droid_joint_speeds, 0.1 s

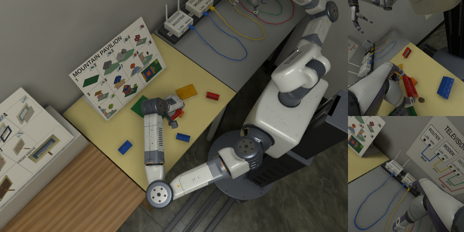R joints -3 82 41 126 86 -94 31, 402 -400 255, 0 0 -100, 100 0 0, 96, tips 15 -12 123, 21 106 124, 4 106 125, -13 107 122, -28 104 102. L joints 69 59 -66 115 112 -76 -51, 415 166 94, -1 0 -100, 23 97 0, 38, tips 15 -10 124, 15 -83 125, 6 -45 63, -10 -43 56, -22 -42 51. Torso joints 556. Base. Camera 148 585 1252, 21 -32 -92, -83 -56 0

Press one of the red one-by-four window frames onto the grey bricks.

[-0.02, -0.04, -0.01, 0.02, -0.04, 0.00, -0.01, 0.00, 0.000, 0.000, 0.000, 0.000, 0.000, 0.000, 0.000, 0.000, 0.000, 0.000, 0.000, 0.000, 0.000, 0.000, 0.000, 0.14, 0.28, -0.23, 0.16, -0.48, 0.59, 1.14, 0.76, 0.000, 0.000, 0.000, 0.000, 0.000, 0.000, 0.000, 0.000, 0.000, 0.000, 0.000, 0.000, 0.000, 0.000, 0.000, 0.014, 0.000, 0.000, 0.00]
